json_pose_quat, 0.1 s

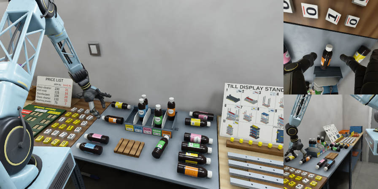R 746 -7 90, 9 -31 -95, 99 -7 12, 73, tips 0 -57 176, 30 124 158, 0 40 178, -30 125 157. Base. Camera -228 -406 717, 88 11 -47, 9 -99 -6
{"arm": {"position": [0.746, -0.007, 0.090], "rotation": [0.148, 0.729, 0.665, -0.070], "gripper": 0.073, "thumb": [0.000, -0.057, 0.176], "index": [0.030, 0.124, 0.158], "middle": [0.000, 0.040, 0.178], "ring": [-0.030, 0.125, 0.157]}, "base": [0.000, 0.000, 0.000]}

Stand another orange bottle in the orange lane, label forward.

{"arm": {"position": [0.747, -0.001, 0.074], "rotation": [0.161, 0.771, 0.610, -0.093], "gripper": 0.055, "thumb": [0.000, -0.047, 0.176], "index": [0.030, 0.125, 0.157], "middle": [0.000, 0.031, 0.178]}}
